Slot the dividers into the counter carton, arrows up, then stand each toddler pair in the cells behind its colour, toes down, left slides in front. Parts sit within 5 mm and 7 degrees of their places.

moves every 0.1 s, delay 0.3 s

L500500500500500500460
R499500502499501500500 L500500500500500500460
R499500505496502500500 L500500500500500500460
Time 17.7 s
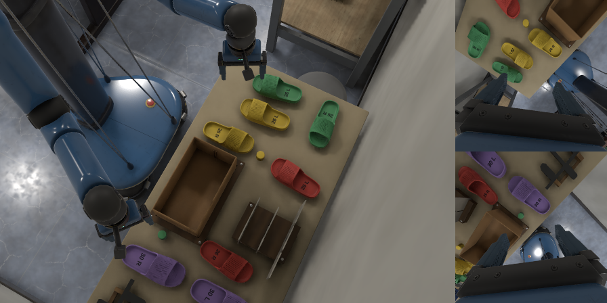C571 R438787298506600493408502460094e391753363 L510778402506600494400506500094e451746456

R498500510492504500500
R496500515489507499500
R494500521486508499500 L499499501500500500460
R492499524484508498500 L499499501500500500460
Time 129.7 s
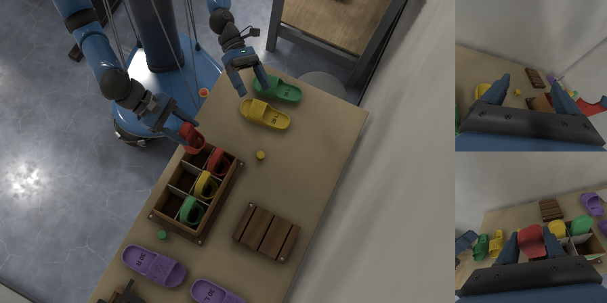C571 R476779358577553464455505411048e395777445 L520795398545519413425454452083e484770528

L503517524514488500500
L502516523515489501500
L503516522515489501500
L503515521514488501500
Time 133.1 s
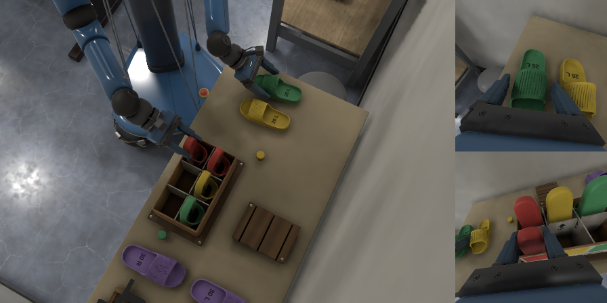C571 R476807358576553463453505412050e392778450 L536834422574562473465500406083e487775515

L500499500500500500483
hold
R500500500500500500507
hold
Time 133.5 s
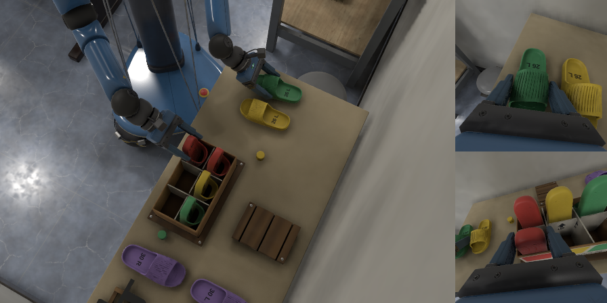C571 R476807358576553463453505412062e392778450 L537836422574562473465500406071e487776514

hold
hold
hold
hold
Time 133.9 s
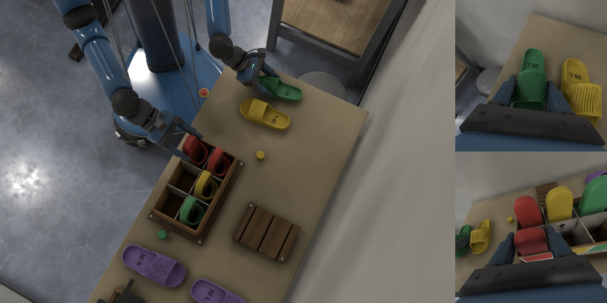C571 R476807358576553463453505412069e392778450 L538836422574562473465500406059e487776514

L500500501500500500496
hold
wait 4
R500500500500500500493
hold
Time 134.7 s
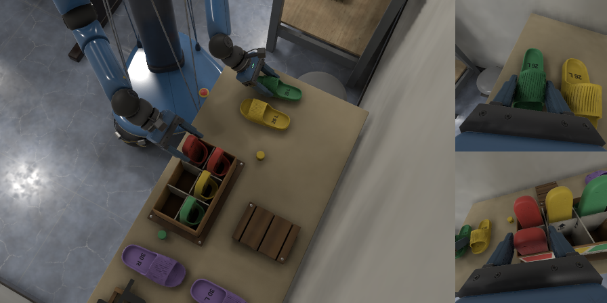C571 R476807358576553463453505412069e392778450 L538836422574562473465500406056e487776514

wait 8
R499499499
hold
R500500500
hold
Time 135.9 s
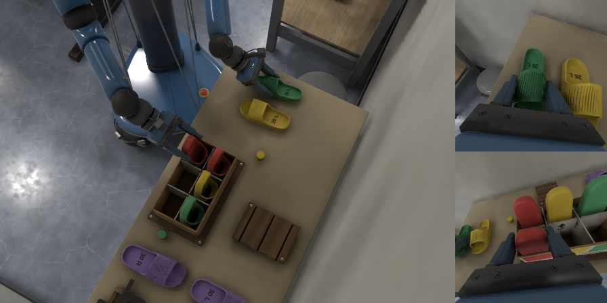C571 R476807358576553463453505412062e392778450 L538836422574562473465500406056e487776514

R500500501500500500507
hold
hold
hold
hold
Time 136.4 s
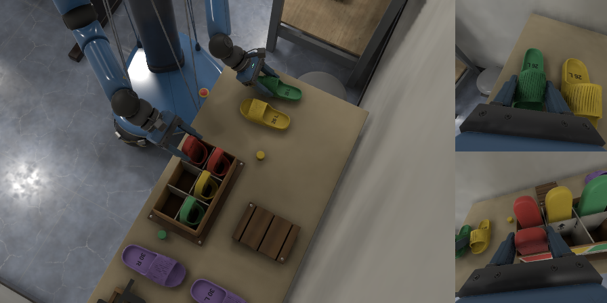C571 R476807358576553463453505412062e392778450 L538836422574562473465500406056e487776514

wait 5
R495493502 L500492500
R491486504 L500483499
R488476505500498499500 L499473497498501499500
R488467505500496498507 L498468495496503498500
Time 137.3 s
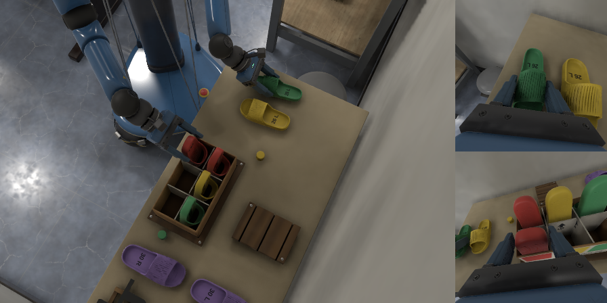C571 R476807358576553463453506412069e392778450 L538836422574562473465500406056e487776514

R494463500501493496500 L496470490492506497500
R503464494501489494500 L495476484489509496500
R509465489501486492500 L495481481487510496500
R511467488501484491500 L495482479486511496500
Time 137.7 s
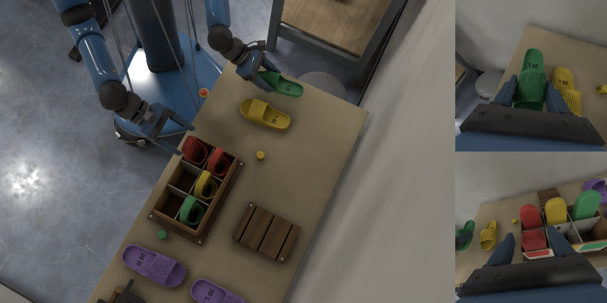C571 R471795360579551466457507410069e390778452 L537824420574559468462496407056e487775517

R511467487501484491500 L493482479486512497500
R510466488501484491500 L492481479486512497500
R509466489501484490500 L491481479486512498500
R509466489501484490500 L491481478486512498500
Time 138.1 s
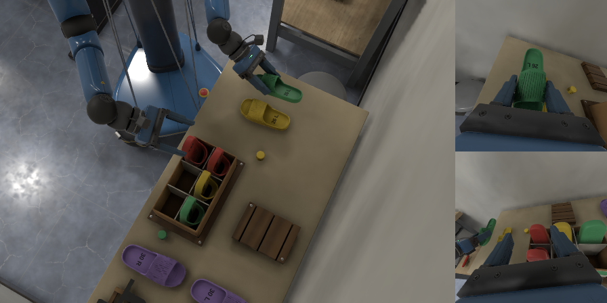C571 R475780356590541485479512403076e394775439 L535815412570546446448482417056e486773522

R509467488501484491500 L490479477486513499500
R509467487501484491500 L490479477487513499500
R508467488501484491500 L490479477487513499500
R508467488500484491500 L489478477488514499500
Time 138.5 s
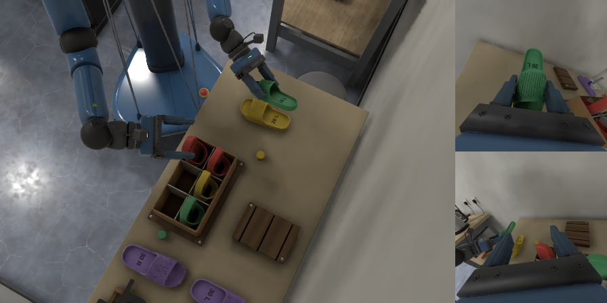C571 R479765351596527509505515401076e398767422 L530807402559531425433467433056e484772523

R507467489500485491500 L489478477489515499500
R507469490501486492500 L489478477489515499500
R505478493501490494500 L489478478489515499500
R503485496501493496500 L489478479489516498500
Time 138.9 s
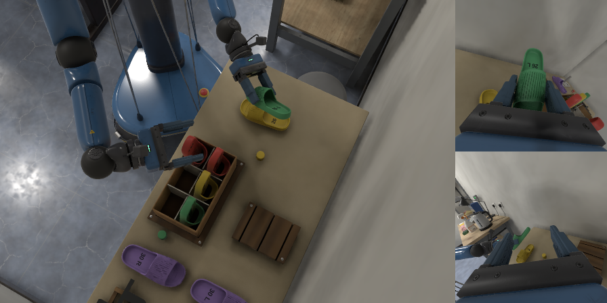C571 R482750345593514533531513406076e403753404 L526797392542515411421458456056e481773521

R501493498 L488478479490516498500
L488479480491516497500
L488480481492516496500
L489480481492516497500
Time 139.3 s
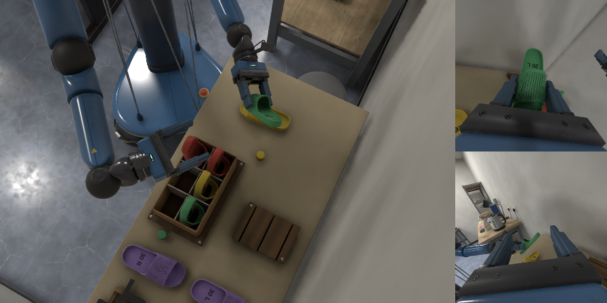C571 R484741342589506546545511412076e407737392 L521788382521499402413455482056e479775514

L489481482492516497500
L489482483492516496500
L489482484492516496500
L489482484492517496500
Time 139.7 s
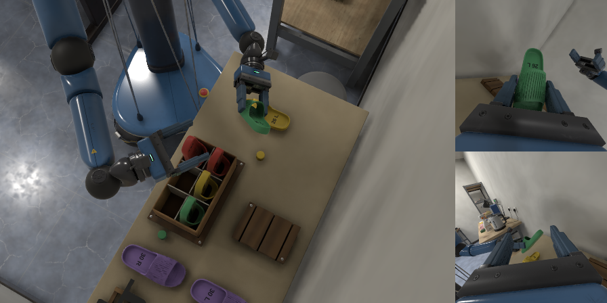C571 R484741342589506546545511411076e408736391 L516779373496486401410458510056e481778504

L490483485493517495500
L490484486493516495500
L490485486494517496500
L490485487494517496500
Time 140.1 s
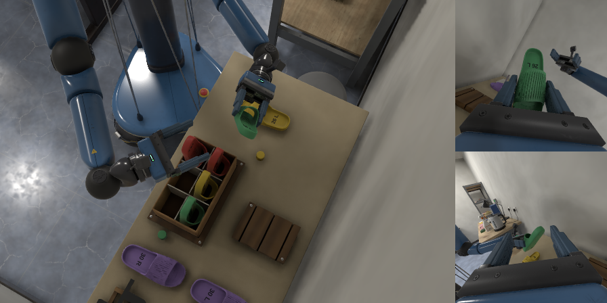C571 R484742342589506546545511411076e407736391 L511772366471475408413467537056e487780491

L491485488494517496500
L491485488494517496500
L491485488494517497500
L491486489495517497500
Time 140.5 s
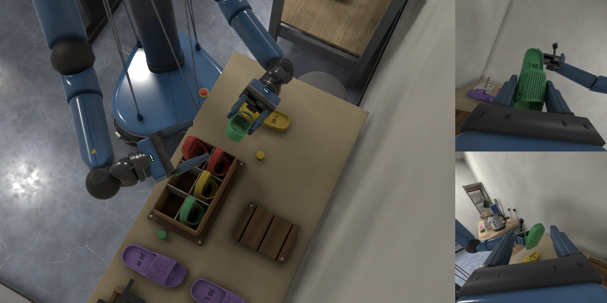C571 R484742342589506546545511411076e407736392 L507765360447469421424477560056e496779477

L492487490496517497500
L493488491497516498500
L495490493498512499500
L496493496498507500500
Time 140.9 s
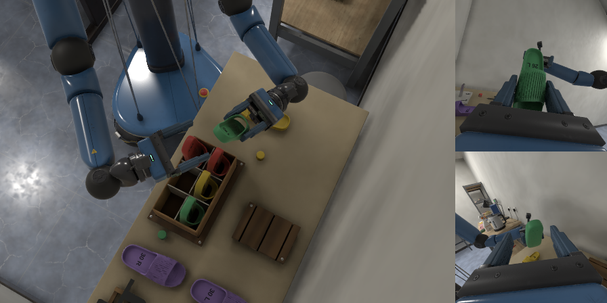C571 R484742342589506546545511411076e407736392 L503759355427467441441486580056e505774461

L498496499499503500500
hold
hold
R500499501
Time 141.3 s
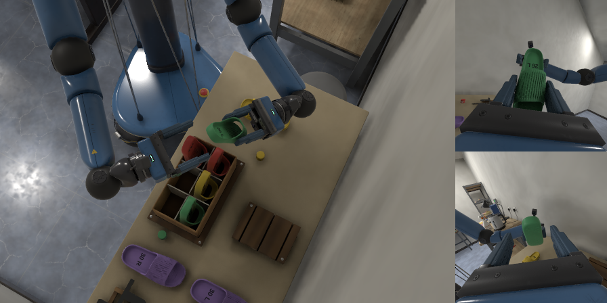C571 R484742342589506546545511411076e407736392 L501755352418465454455490588056e511768450

hold
hold
R506500503
R513500507500499500500
R521501511
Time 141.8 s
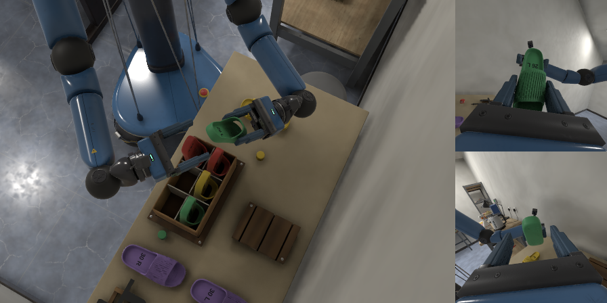C571 R484741342589506546545511411076e407737392 L501755352418466454455490589056e511768449

R526501513501499500486
R524501512
R517500509
R508500504
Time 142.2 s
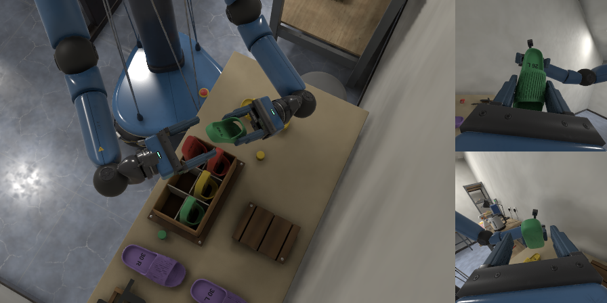C571 R489742345588506547546511412076e410737393 L501755352418466454455490588056e511768449

hold
hold
R499500500500499500483
hold
